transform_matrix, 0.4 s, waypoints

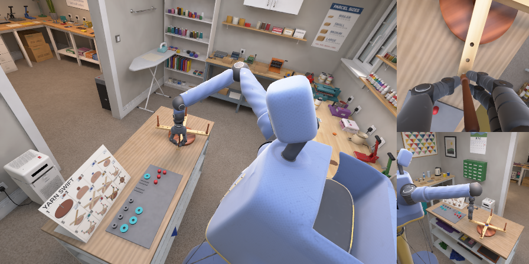R 704 -280 126, -3 -4 -100, -71 -70 5, 7, tips 0 -15 175, 15 16 178, -15 13 177. Base. Camera 89 475 1093, 40 -65 -65, -78 -61 13
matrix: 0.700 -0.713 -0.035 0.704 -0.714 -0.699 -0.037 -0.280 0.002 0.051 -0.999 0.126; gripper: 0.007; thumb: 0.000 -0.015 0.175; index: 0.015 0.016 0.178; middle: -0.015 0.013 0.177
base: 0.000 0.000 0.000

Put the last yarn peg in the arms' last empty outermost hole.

matrix: 0.707 -0.707 -0.038 0.704 -0.708 -0.706 -0.037 -0.280 -0.001 0.053 -0.999 0.120; gripper: 0.000; thumb: 0.000 0.003 0.167; index: 0.015 -0.002 0.170; middle: -0.015 0.002 0.172
